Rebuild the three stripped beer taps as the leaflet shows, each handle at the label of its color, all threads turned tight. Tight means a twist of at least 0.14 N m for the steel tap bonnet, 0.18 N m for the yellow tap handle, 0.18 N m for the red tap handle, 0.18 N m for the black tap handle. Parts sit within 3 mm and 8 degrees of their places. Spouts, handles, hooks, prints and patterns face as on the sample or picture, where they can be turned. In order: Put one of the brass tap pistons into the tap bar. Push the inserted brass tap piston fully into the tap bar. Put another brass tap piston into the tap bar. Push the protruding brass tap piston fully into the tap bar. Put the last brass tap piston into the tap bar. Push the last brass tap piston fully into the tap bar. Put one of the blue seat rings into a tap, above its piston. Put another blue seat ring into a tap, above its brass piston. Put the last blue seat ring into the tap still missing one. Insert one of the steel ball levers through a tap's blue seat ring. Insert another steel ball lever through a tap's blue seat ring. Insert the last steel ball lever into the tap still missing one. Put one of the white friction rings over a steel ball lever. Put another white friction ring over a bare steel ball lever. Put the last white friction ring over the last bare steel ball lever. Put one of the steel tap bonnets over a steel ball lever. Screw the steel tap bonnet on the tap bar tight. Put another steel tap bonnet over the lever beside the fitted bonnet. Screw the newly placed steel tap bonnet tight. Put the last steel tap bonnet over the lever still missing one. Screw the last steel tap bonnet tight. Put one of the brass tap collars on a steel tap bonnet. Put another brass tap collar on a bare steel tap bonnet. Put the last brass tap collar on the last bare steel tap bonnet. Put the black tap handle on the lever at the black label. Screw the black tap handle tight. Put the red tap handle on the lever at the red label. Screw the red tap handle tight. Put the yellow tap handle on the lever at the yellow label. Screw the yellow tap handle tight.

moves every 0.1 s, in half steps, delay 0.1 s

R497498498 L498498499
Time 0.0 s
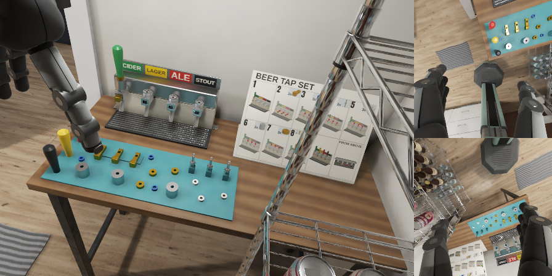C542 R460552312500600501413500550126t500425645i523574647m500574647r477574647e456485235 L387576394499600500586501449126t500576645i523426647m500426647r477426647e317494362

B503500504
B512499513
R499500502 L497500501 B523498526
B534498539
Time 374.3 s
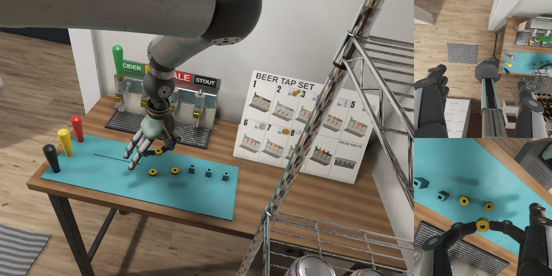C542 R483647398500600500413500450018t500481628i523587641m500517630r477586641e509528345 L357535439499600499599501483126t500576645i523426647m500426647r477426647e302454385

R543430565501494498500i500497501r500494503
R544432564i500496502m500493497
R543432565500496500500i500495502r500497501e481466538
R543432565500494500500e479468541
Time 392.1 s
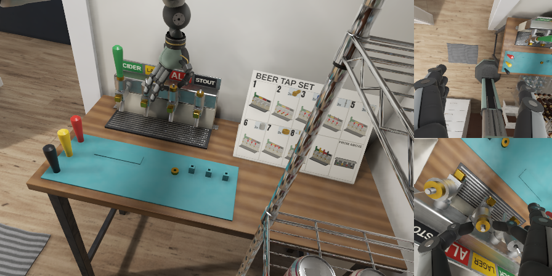C542 R487623445500600500418500443032t500474629i523591639m500524630r477592638e484523376 L357535439499600499599501483126t500576645i523426647m500426647r477426647e302454385

Ri500509493r500505496
Ri500505496r500506494
Ri500504496r500504496
R496484495i500503497r500504496
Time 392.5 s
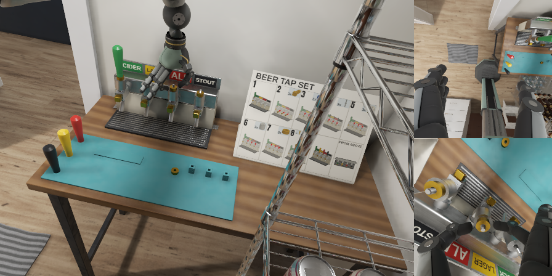C542 R487623445500600500418500443034t500473629i523599632m500525630r477599632e484523376 L357535439499600499599501483126t500576645i523426647m500426647r477426647e302454385

R496462492i500503497r500502498
R495454472i500503498e525466481
R491468436
R494498413500496500500i500503497
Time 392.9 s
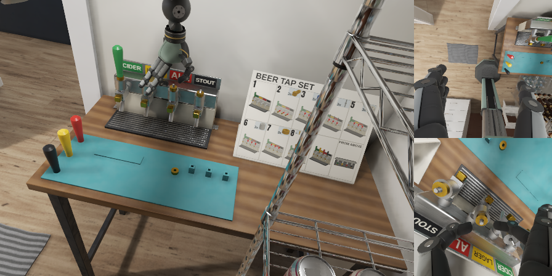C542 R486616441500600500418500443034t500473629i523600631m500525630r477598633e492517370 L356535439499600499599501483126t500576645i523426647m500426647r477426647e302454385

R502532412500492500500r500502498
R508558418499490502500r500505496
R513572431499488502500
R516576438500488500500
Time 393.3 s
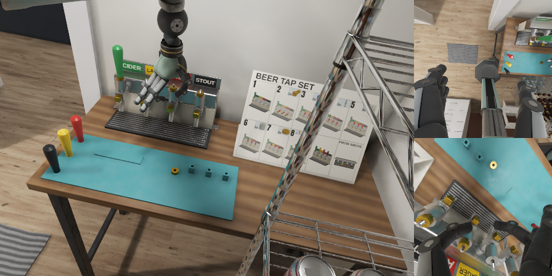C542 R487623425500600500421500439034t500473629i523602629m500525630r477597634e501520360 L357535438499600499599501483126t500576645i523426647m500426647r477426647e302454385

R515576435500488500500
R515574435500486500500r500502498
R518576435500486500500e511528476
R516574438502488501500e509526480
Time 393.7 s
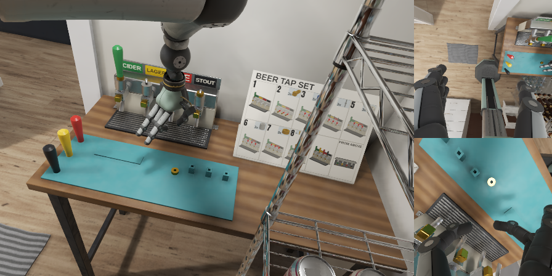C542 R491640412501600500427500431034t500473629i523603629m500525630r477601630e505527352 L357536439499600499599501483126t500576645i523426647m500426647r477426647e302454385

R515572442502488501500r500503498
R513566449500490500500
R509556462500492500500r500502498
R505544475
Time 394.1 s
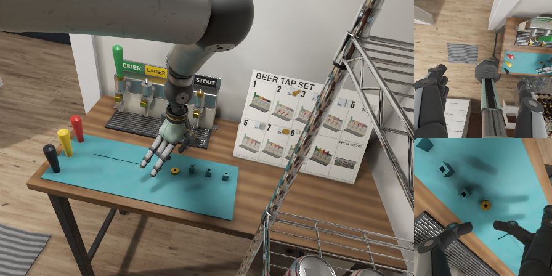C542 R494656400500600500434500425034t500473629i523603629m500525630r477602630e507533347 L357535439499600499599501483126t500576645i523426647m500426647r477426647e302454385

R502534487
R501518496503498499500
R497506498
R497498498500500500500
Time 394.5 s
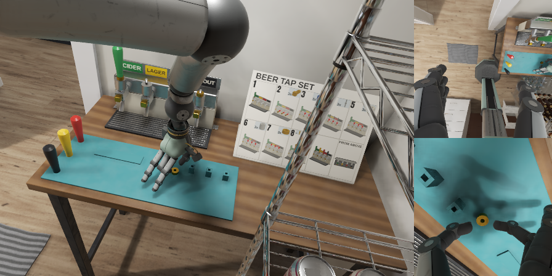C542 R495665396500600500436500423034t500473629i523603629m500525630r477603629e507537347 L357535439499600499599501483126t500576645i523426647m500426647r477426647e302454385

hold
hold
hold
R497510501
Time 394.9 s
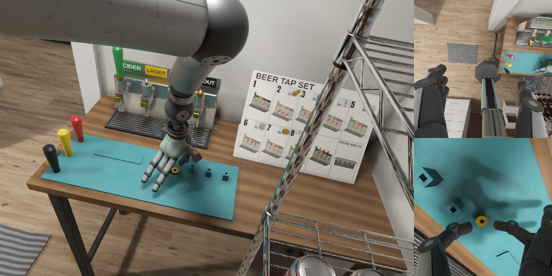C542 R495664396500600500436500423034t500473629i523603629m500525630r477603629e506537347 L357535439499600499599501483126t500576645i523426647m500426647r477426647e302454385

R497524501
R497524498
R498516499
R498508499
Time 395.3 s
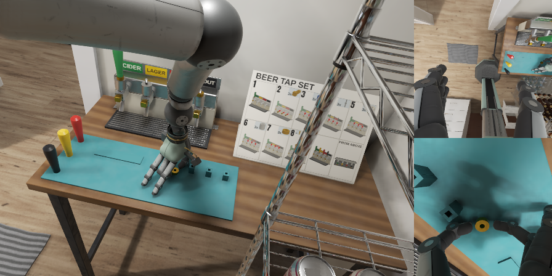C542 R495669397500600500436500424034t500473628i523603629m500525630r477603629e505540349 L357535439499600499599501483126t500576645i523426647m500426647r477426647e302454385

hold
Rt500500501
hold
Rm500501501
hold
Rm500501502
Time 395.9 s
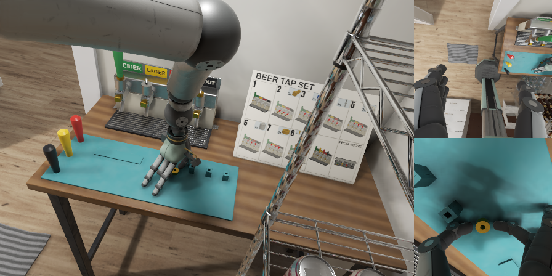C542 R495669397500600500436500424033t500474629i523603629m500525630r477603629e505540348 L357535439499600499599501483126t500576645i523426647m500426647r477426647e302454385

Rt500499502
Rt500501501m500499501
Rt500505501m500496501
Rt500508500m500492500
hold
Rt500501499i500498502m500498499r500498502
Rt500502499i500494505m500496498r500494505
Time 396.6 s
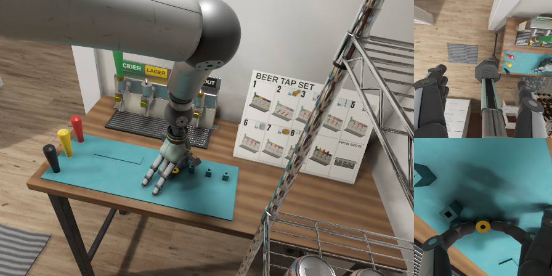C542 R495669397500600500436500424022t500479628i523603629m500519630r477603629e505540349 L357535439499600499599501483126t500576645i523426647m500426647r477426647e302454385

R496496495t500501499r500494505
R496474499t500502500i500494505m500496499r500494505
R492448509501502498500t500503499i500494505m500495499r500494505
R475430529501506498500i500494505r500494505
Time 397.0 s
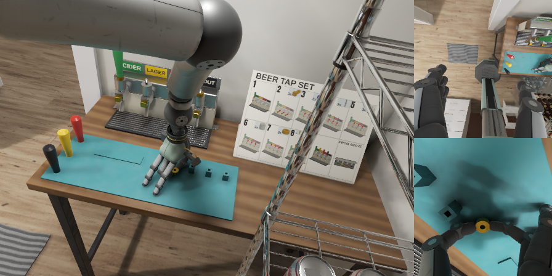C542 R495666397500600500435500424020t500480628i523597634m500517629r477597634e506537347 L357535439499600499599501483126t500576645i523426647m500426647r477426647e302454385

R460424548500510500500t500504499i500493505r500493505e491466528
R452424557500510500500i500493504m500495498r500493505
R448422562498510499500t500504499i500495503r500496503
R451424561498510499500i500494503r500496502
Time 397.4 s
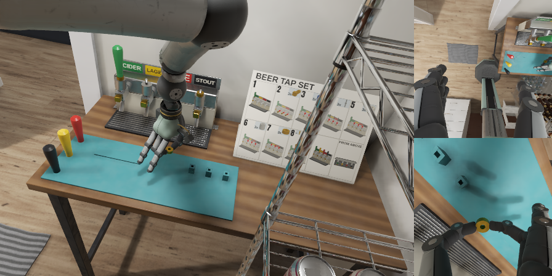C542 R488652406500600501431501427019t500480628i523589639m500517630r477590639e505532351 L357535439499600499599501483126t500576645i523426647m500426647r477426647e302454385

R454424561500510500500i500493504m500494498r500499500
R452424559500512500500
R451424558500512500500i500495503r500496502
R451424558500510500500r500494503
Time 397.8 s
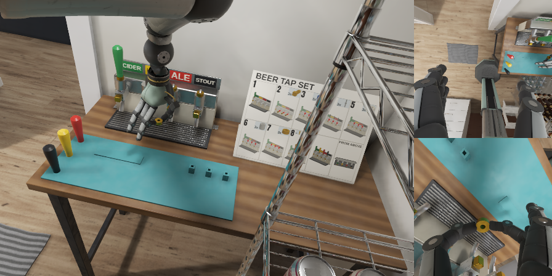C542 R476633422500600500425500434019t500481628i523582644m500517630r477587640e499525362 L357535439499600499599501483126t500576645i523426647m500426647r477426647e302454385

R451426561500510500500e456468554
R455430566500510500500r500495502
R459440567498510499500i500500499r500496502
R472462566500508500500
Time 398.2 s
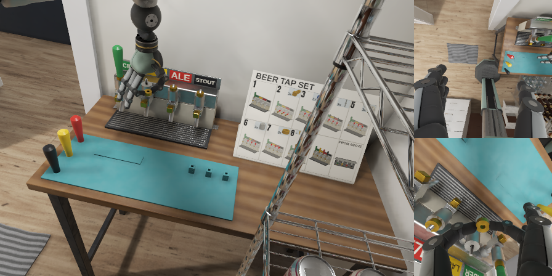C542 R467618436500600500420500440019t500481628i523580645m500517630r477581644e489518373 L357535439499600499599501483126t500576645i523426647m500426647r477426647e302454385

R487486561501504498500
R499502548i500498501r500498501
R501508530
R501504513
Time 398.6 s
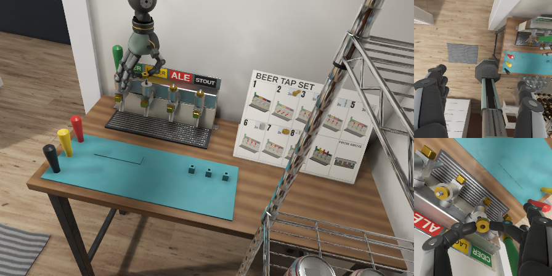C542 R464616448500600500418500443018t500481628i523579645m500517630r477578645e478519381 L356535439499600499599501483126t500576645i523426647m500426647r477426647e302454385

R499500502
hold
hold
hold
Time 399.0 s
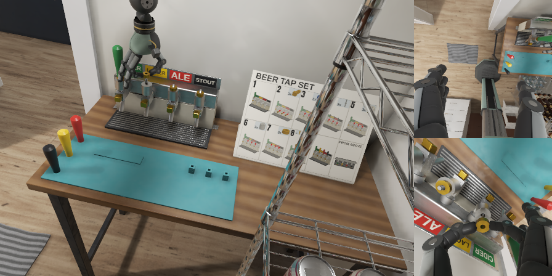C542 R464616449501600500418500443018t500481628i523577645m500517630r477578645e478519381 L357535439499600499599501483126t500576645i523426647m500426647r477426647e302454385

R499498497
hold
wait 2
R501498496
hold
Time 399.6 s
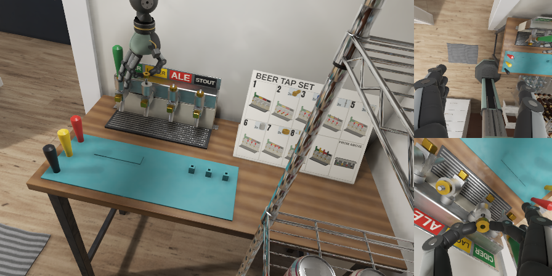C542 R465616449501600500418500443018t500481628i523577645m500517630r477578645e478519381 L357535439499600499599501483126t500576645i523426647m500426647r477426647e302454385

hold
hold
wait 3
R498502496
R498506496
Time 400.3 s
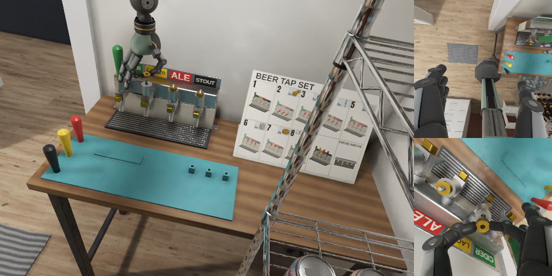C542 R465617449501600500418500443018t500481628i523577645m500517630r477578645e478519381 L356535439499600499599501483126t500576645i523426647m500426647r477426647e302454385

R498506496
R498506496
R498506496
R499506497
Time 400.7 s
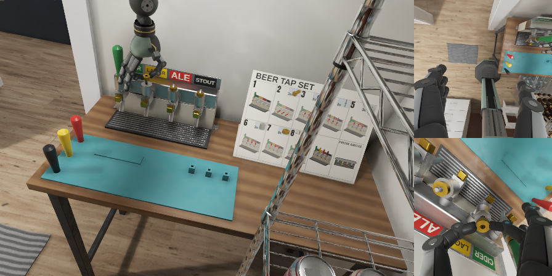C542 R465619449501600500418500443018t500481628i523577645m500517630r477578645e478520381 L357535439499600499599501483126t500576645i523426647m500426647r477426647e302454385

R499504497
hold
hold
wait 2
R498506496
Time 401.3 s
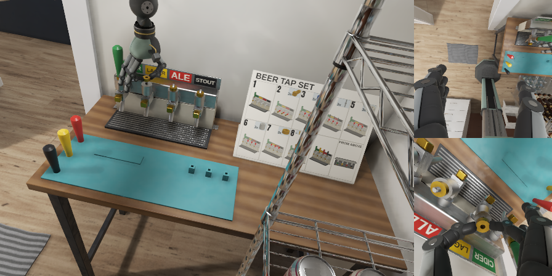C542 R465620449501600500418500443018t500481628i523577645m500517630r477578645e478521381 L357535439499600499599501483126t500576645i523426647m500426647r477426647e302454385

R498514496
R499516497
R499510497
hold
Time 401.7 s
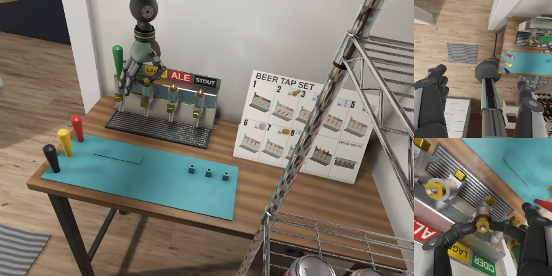C542 R465623449501600500418500443018t500481628i523577645m500517630r477578645e477523381 L357535439499600499599501483126t500576645i523426647m500426647r477426647e302454385

hold
hold
R498498499
hold
hold
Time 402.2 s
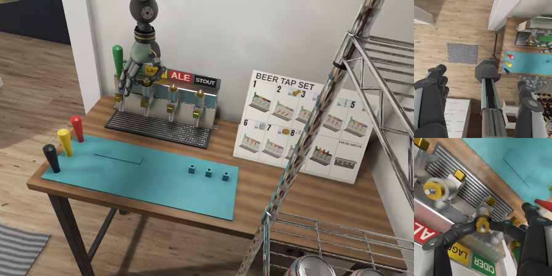C542 R465623449501600500418500443018t500481628i523577645m500517630r477578645e477523381 L357535439499600499599501483126t500576645i523426647m500426647r477426647e302454385

Rt500503499m500495497
Rt500501500m500498499
Rt500499500m500500501
Rm500501500
Rt500499500
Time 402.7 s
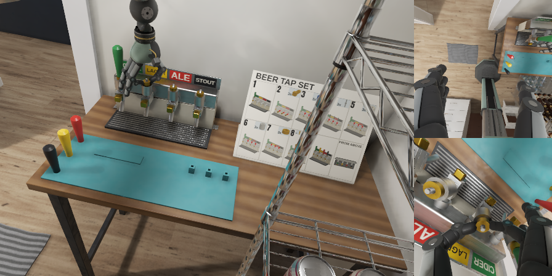C542 R465623449501600500418500443020t500480629i523577645m500518631r477578645e477523381 L357535439499600499599501483126t500576645i523426647m500426647r477426647e302454385

Rt500499499m500501499
Rt500497500m500502500
Rt500494500i500506497m500506500r500506497
Rt500491501i500514492m500509500r500514492
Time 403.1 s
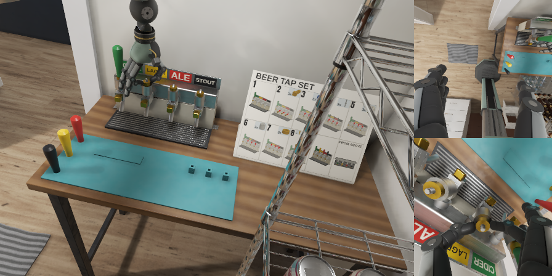C542 R465623449501600500418500443023t500479628i523577645m500519631r477578645e477523381 L356535439499600499599501483126t500576645i523426647m500426647r477426647e302454385

Rt500489501i500519488m500511500r500519488
Rt500491501i500516490m500510501r500515490
Rt500494501i500512491m500506501r500512491
Ri500507495
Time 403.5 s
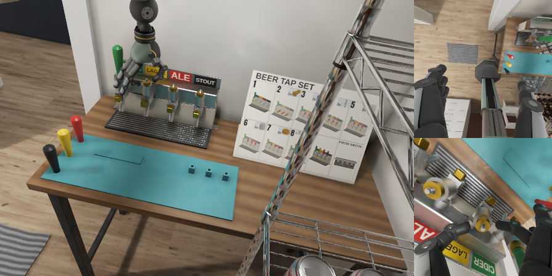C542 R465623449501600500418500443046t500468629i523597634m500531631r477596634e477523381 L356535439499600499599501483126t500576645i523426647m500426647r477426647e302454385

Ri500504496r500505496
R498496496
R499482494
R498466492i500504496
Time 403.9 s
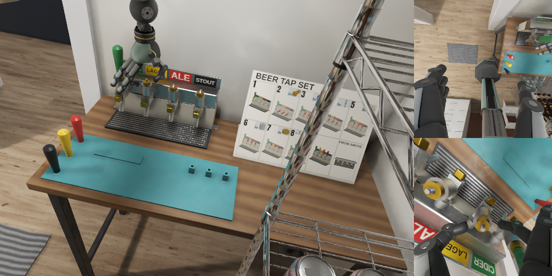C542 R465623449501600500418500443049t500466630i523600631m500532632r477602630e477523381 L356535439499600499599501483126t500576645i523426647m500426647r477426647e302454385

R496460478i500504496
R494462459e532472481
R491474450e535466478
R491488450e526478479
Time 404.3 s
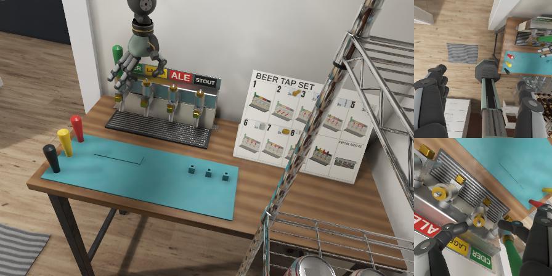C542 R464615444501600501418501443049t500466630i523599633m500532632r477602629e485516376 L356535439499600499599501483126t500576645i523426647m500426647r477426647e302454385

R491496460e520492485
R495496472i500504496
R497496483
hold
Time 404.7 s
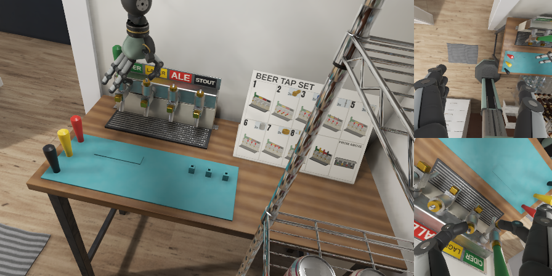C542 R462614436501600501418501443049t500466630i523598633m500532632r477602629e488514373 L357535439499600499599501483126t500576645i523426647m500426647r477426647e302454385

hold
Ri500502498
Rt500496504i500499500m500504504r500498502
Rt500486512i500493505m500515512r500490508
Rt500473516i500489507m500529515r500480514
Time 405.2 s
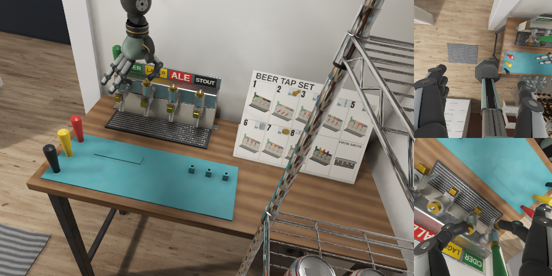C542 R462614436501600500418501443054t500464632i523595636m500535634r477601630e489514373 L357535439499600499599501483126t500576645i523426647m500426647r477426647e302454385

Rt500468511i500486508m500533510r500476514
Rt500472504i500490505m500521504r500481510
Rt500483499i500496501r500489505
Rm500506500
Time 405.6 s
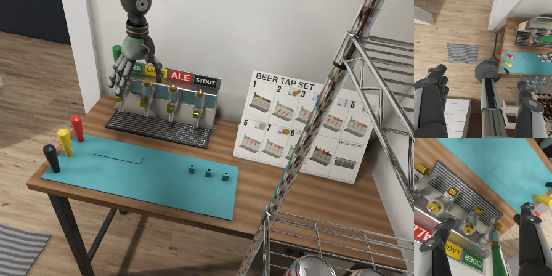C542 R462614436501600500418501443122t500429646i523575648m500569647r477577645e489514373 L357535439499600499599501483126t500576645i523426647m500426647r477426647e302454385

Rt500497499i500504497
R497498498t500501500i500499498m500500499r500498500
R484504484500506500500t500505500i500496498m500494500r500495500
R465510469500514500500t500509500i500492498m500491499r500492500
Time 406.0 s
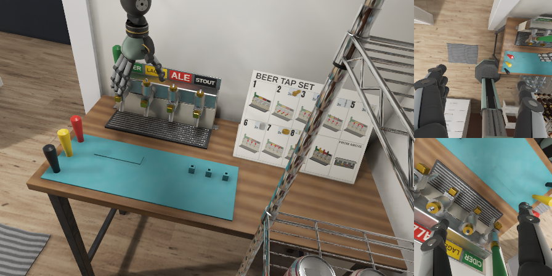C542 R461614435501600500417501444126t500427645i523570649m500570647r477572647e489515372 L357535439499600499599501483126t500576645i523426647m500426647r477426647e302454385

R449516453500522500500t500510500i500492498m500490500r500490500
R437518443500526500500t500510500i500492499m500490500r500490500
R432520437500528500500t500508500i500491500m500490500r500490500
R429522437500528500500t500506500i500490500m500489500r500490500
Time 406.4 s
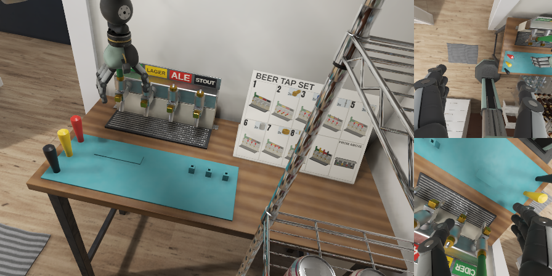C542 R450618425501600500409501458104t500437645i523561647m500560647r477561647e490518371 L357535439499600499599501483126t500576645i523426647m500426647r477426647e302454385

R429524437500530500500t500506500i500489500m500489500r500489500
R427522436500530500500t500506500i500489500m500489500r500488500e484522513
R429522434500530500500t500507500i500489500m500489500r500488500e484520513
R429522434499530502500t500508500i500489500m500489500r500489500e480524515
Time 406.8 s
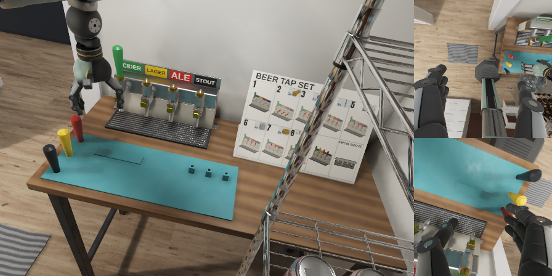C542 R435623412501600500402501479085t500444646i523548647m500546647r477548647e489523372 L357535439499600499599501483126t500576645i523426647m500426647r477426647e302454385

R429524434499530502500t500509500i500489500m500488500r500489500e472528520
R429522437500528500500t500509499i500488500m500489500r500489500e465512527
R435524439500528500500t500510499i500495500m500495500r500495500e458508529
R439522444500526500500t500510500i500495500m500496500r500495500
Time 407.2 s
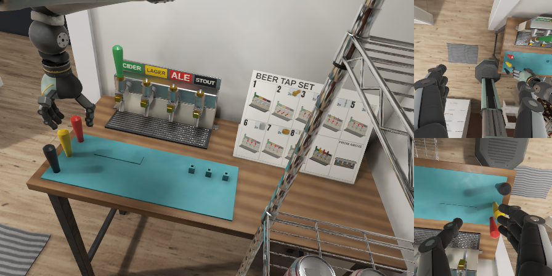C542 R420629399500600500400500500063t500453645i523535647m500533647r477535647e483527377 L357535439499600499599501483126t500576645i523426647m500426647r477426647e302454385

R448524452500522500500t500510500i500496500
R458528459500518500500t500510500r500497500
R474526475500512500500t500503499i500497499m500497499r500497499
R487524487t500501500i500499500m500500499r500499500
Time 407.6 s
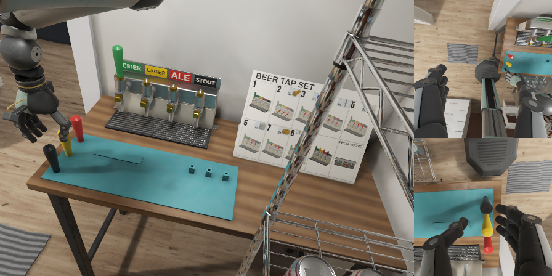C542 R409636389501600500401501517049t500464645i523531647m500531647r477531647e474534382 L356535439499600499599501483126t500576645i523426647m500426647r477426647e302454385

R497516493t500502500
Rt500504500i500499500m500499500r500499500
Rt500501500i500501500m500500501r500500499
R498498499t500501500i500500499r500499500
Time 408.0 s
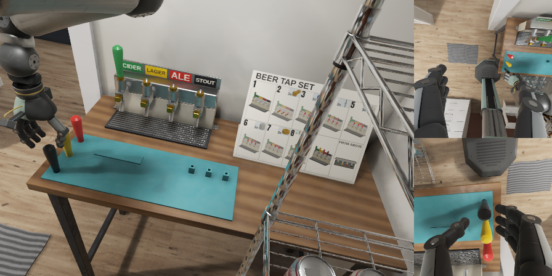C542 R408638389500600500401500517046t500466645i523530647m500530646r477530646e473536382 L356535439499600499599501483126t500576645i523426647m500426647r477426647e302454385

Rt500501500i500501500m500501500r500501500
hold
hold
Rt500501500
hold
R501498498
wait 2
R499520497
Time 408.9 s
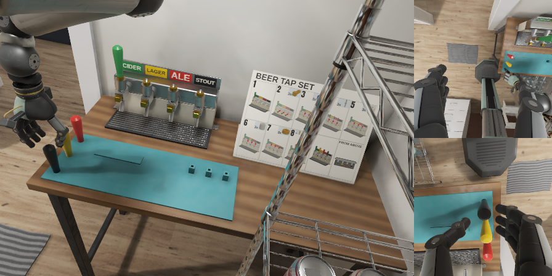C542 R408638389500600500401500517046t500467645i523531647m500531646r477531646e473536382 L356535439499600499599501483126t500576645i523426647m500426647r477426647e302454385

R499540494
R499540494
R498530496
R499516497
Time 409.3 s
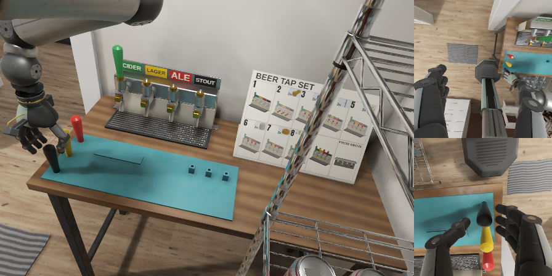C542 R408645388500600500401501517046t500467645i523531647m500531646r477531646e472541381 L356535439499600499599501483126t500576645i523426647m500426647r477426647e302454385

hold
hold
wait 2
Rt500504500i500496500m500497500r500497500
Rt500507500i500493500m500493500r500493500
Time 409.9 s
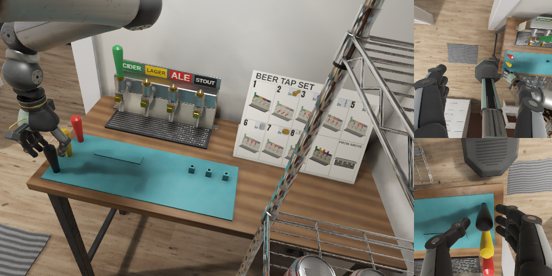C542 R408647388500600500401500517045t500467645i523531647m500531646r477531646e472541381 L356535439499600499599501483126t500576645i523426647m500426647r477426647e302454385

Rt500510500i500490500m500490500r500490500
Rt500502500i500499500m500499500r500500501
Rt500505499i500497500m500498500r500498500
Rt500502500m500499500r500499500
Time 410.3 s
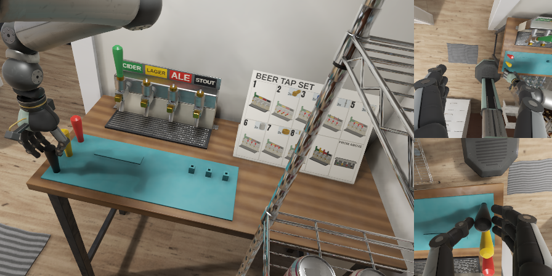C542 R408647388500600500401500517033t500474645i523525647m500525647r477525647e472541381 L356535439499600499599501483126t500576645i523426647m500426647r477426647e302454385

Rt500505500i500495500m500495500r500494500
Ri500495500m500495500
Rt500502500i500499500m500499500r500499500
Rt500506498i500498499m500497499r500499499
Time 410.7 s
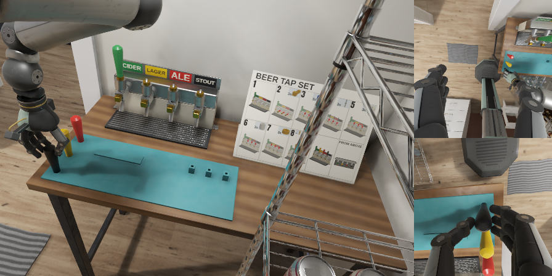C542 R408646388500600500401500517029t500477645i523520647m500523647r477521647e472541381 L356535439499600499599501483126t500576645i523426647m500426647r477426647e302454385

Rt500511496i500496498m500494498r500497498
Rt500511495m500492497r500496498
R499484497t500511496i500495499m500489497r500495499
R499458497t500509497
